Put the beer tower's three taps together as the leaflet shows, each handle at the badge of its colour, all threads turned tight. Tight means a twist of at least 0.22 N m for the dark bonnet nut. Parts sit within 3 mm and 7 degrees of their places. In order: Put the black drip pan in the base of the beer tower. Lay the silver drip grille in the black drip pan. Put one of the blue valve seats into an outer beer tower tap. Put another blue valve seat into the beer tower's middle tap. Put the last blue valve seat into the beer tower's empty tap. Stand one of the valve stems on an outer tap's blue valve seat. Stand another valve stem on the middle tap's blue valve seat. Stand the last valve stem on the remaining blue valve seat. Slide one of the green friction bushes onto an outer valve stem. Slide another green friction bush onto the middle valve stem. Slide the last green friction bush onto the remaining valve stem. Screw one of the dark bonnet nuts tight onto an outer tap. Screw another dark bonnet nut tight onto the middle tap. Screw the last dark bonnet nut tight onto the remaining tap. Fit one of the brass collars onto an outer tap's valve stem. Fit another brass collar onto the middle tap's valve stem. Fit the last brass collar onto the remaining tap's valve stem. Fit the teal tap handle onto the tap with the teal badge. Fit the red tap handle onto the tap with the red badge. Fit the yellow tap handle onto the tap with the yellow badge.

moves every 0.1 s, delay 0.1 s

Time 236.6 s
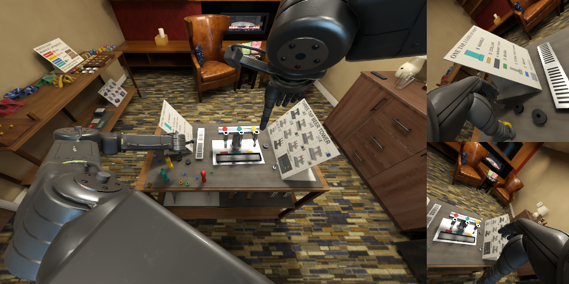C551 R529553315500600500550500587081t513490603i518589604m503590605r489590602l476588586e570489242 L442657365500600501561500421067t512501605i518422606m503421605r489421602l477422591e400577311

L424498503500483501500
L424501502500483500500
L425506501500484500500
L427512500500485501500
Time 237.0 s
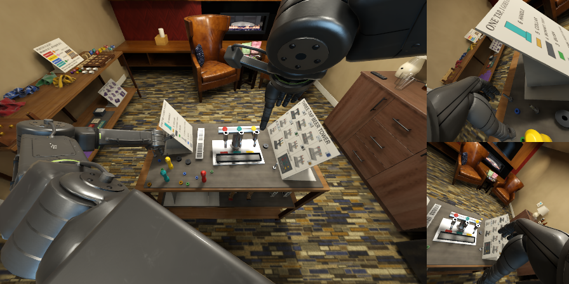C551 R529553315500600500550500587081t513490603i518589604m503590605r489590602l476588586e570489242 L415658367501600500576500435067t512501605i518422606m503421605r489421602l477422591e393567306

L434522499500487501500
L445531498500489501500
L464535496500492501500
L481533495500494501500
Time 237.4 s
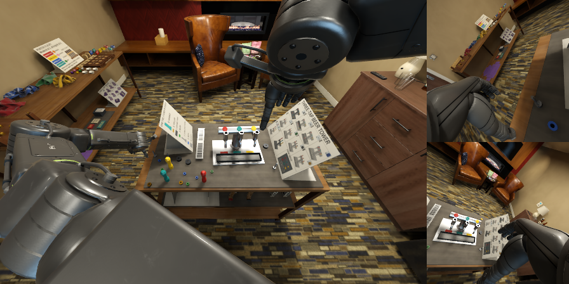C551 R529553315500600500550500587081t513490603i518589604m503590605r489590602l476588586e570489242 L394668367500600500585500447067t512501605i518422606m503421605r489421602l477422591e393570306

L493522496
L499510497
L501502498
hold
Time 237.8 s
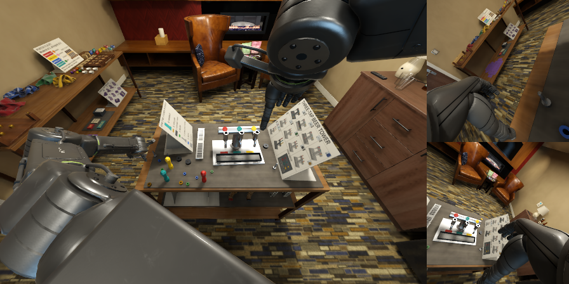C551 R529553315500600500550500587081t513490603i518589604m503590605r489590602l476588586e570489242 L392674366500600500586500450067t512501605i518422606m503421605r489421602l477422591e395575306

hold
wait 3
L501498499
hold
hold
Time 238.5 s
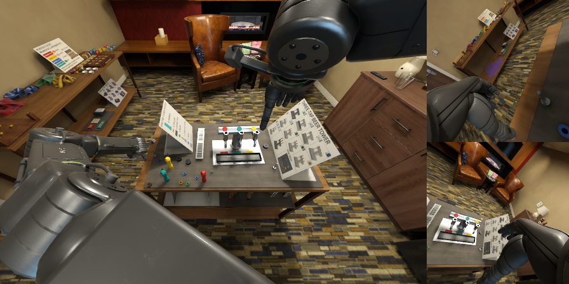C551 R529553315500600500550500587081t513490603i518589604m503590605r489590602l476588586e570489242 L392674366500600500586500450067t512501605i518422606m503421605r489421602l477422591e395575306

L501499499
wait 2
B499501500
B497504499
L500499498 B495509497
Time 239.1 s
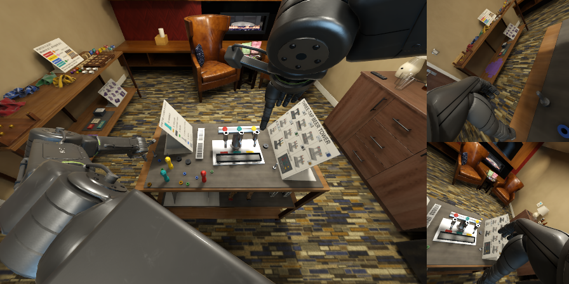C551 R529553315500600500550500587081t513490603i518589604m503590605r489590602l476588586e569489242 L392674366499600500586500450067t512501605i518422606m503421605r489421602l477422591e394575306

B492514496
B489519495
B486524494
B483528492
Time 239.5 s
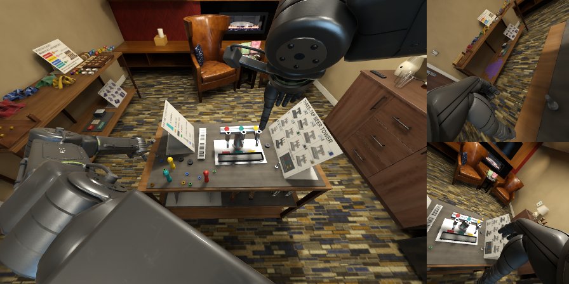C551 R528553315500600500550500587081t513490603i518589604m503590605r489590602l476588586e567488242 L392674366499600500586500450067t512501605i518422606m503421605r489421602l477422591e393575306

B481532491
B479537490
B476541489
B474544488
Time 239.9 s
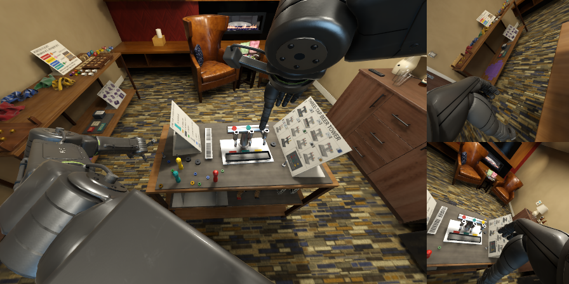C551 R529553315500600500550500587081t513490603i518589604m503590605r489590602l476588586e566489242 L392674366499600500586501450067t512501605i518422606m503421605r489421602l477422591e392575306

B472547487
B471550486
B469552486
B468555485
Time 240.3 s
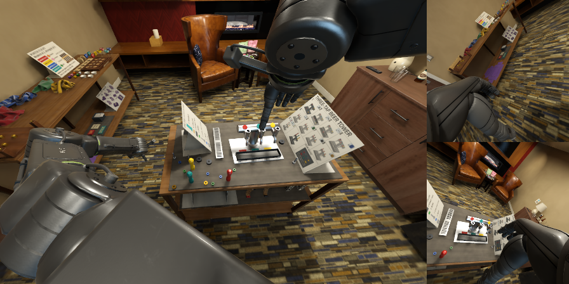C551 R529553315500600500550500587081t513490603i518589604m503590605r489590602l476588586e566489242 L392674366500600500586500450067t512501605i518422606m503421605r489421602l477422591e392575306

B467557484
B466559484
B465560484
B465560483
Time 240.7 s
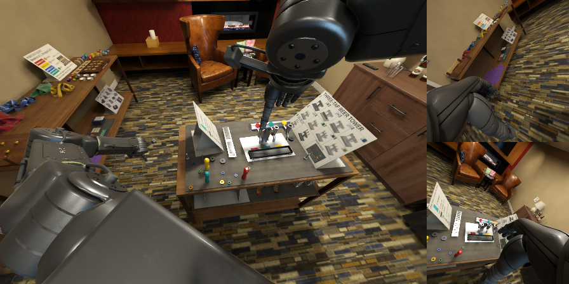C551 R529553315500600500550500587081t513490603i518589604m503590605r489590602l476588586e566489242 L392674366499600500586500450067t512501605i518422606m503421605r489421602l477422591e391575306

B465560483
B465561484
B465561484
B465559484
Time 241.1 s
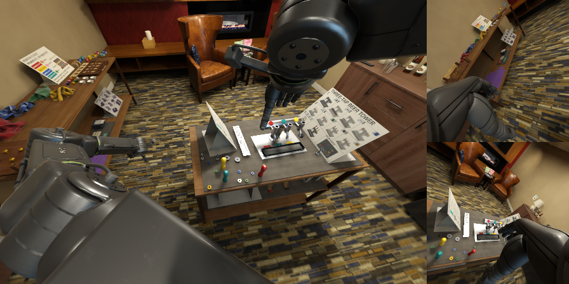C551 R529553315500600500550500587081t513490603i518589604m503590605r489590602l476588586e566489242 L392674366499600500586500450067t512501605i518422606m503421605r489421602l477422591e392575307

B466558484
B467556484
B468554485
B470552486
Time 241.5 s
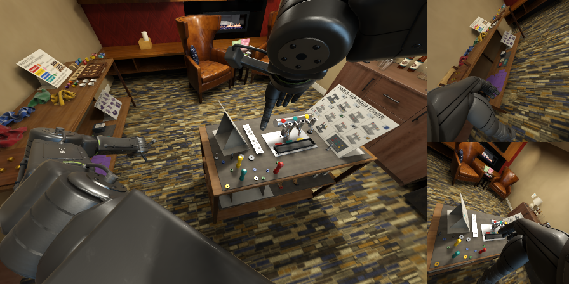C551 R529553315500600500550500587081t513490603i518589604m503590605r489590602l476588586e568489242 L393674366500600500586500450067t512501605i518422606m503421605r489421602l477422591e393575306

B471550487
B473546487
B475543488
B477539489
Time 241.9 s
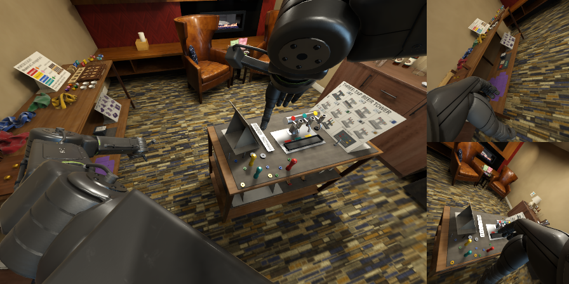C551 R529553315500600500550500587081t513490603i518589604m503590605r489590602l476588586e569489242 L393674366500600500586500450067t512501605i518422606m503421605r489421602l477422591e394575306

B479535490
B482531492
B484527493
B487522494
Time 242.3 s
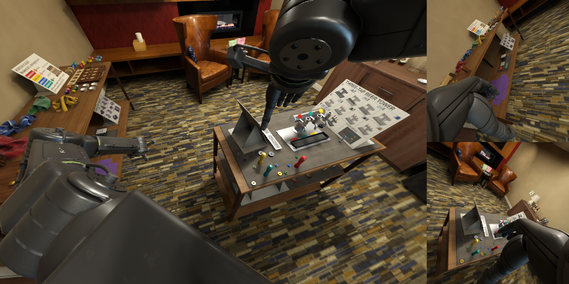C551 R530553315500600500550500587081t513490603i518589604m503590605r489590602l476588586e570489242 L393674366500600500586500450067t512501605i518422606m503421605r489421602l477422591e394575306

B490517495
B492513496
B495508498
hold
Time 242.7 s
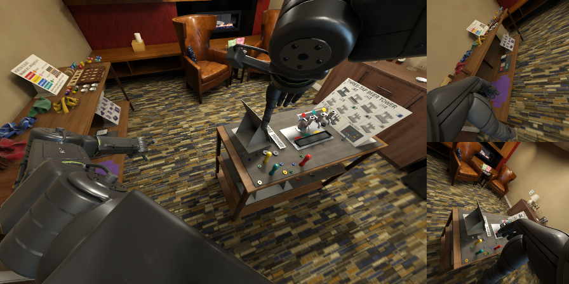C551 R530553315500600500550500587081t513490603i518589604m503590605r489590602l476588586e571489242 L393674366500600500586500450067t512501605i518422606m503421605r489421602l477422591e396575306

B501503497
B503508491
B506515485
B509521480
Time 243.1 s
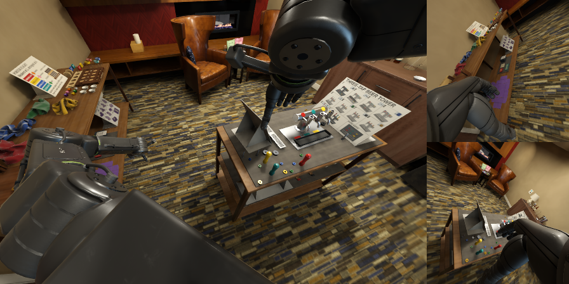C550 R529553315500600500550500587081t513490603i518589604m503590605r489590602l476588586e568489244 L392674367499600500586501450067t512501605i518422606m503421605r489421602l477422591e394575309

B511526475
B513531469
B515536464
B517541459
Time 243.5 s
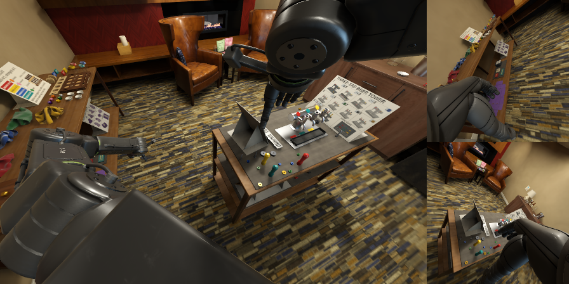C551 R529553315500600500550500587081t513490603i518589604m503590605r489590602l476588586e569489243 L392674366500600500586500450067t512501605i518422606m503421605r489421602l477422591e395575309

B519545456
B521548452
B522551449
B523554446
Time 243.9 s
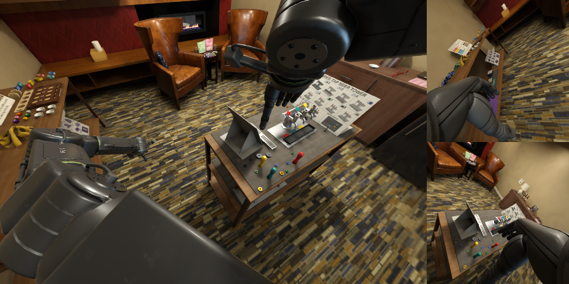C550 R529553315500600500550500587081t513490603i518589604m503590605r489590602l476588586e568489244 L392674367500600500586500450067t512501605i518422606m503421605r489421602l477422591e395575311

B525555445
B525556444
B525557443
B525557442
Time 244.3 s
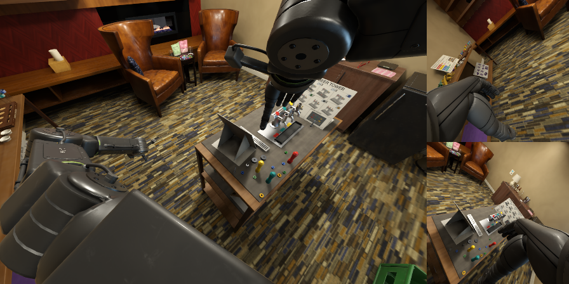C551 R529553315500600500550500587081t513490603i518589604m503590605r489590602l476588586e569489243 L393674366500600500586500450067t512501605i518422606m503421605r489421602l477422591e395575311

B525556443
B524555445
B524553447
B522551450
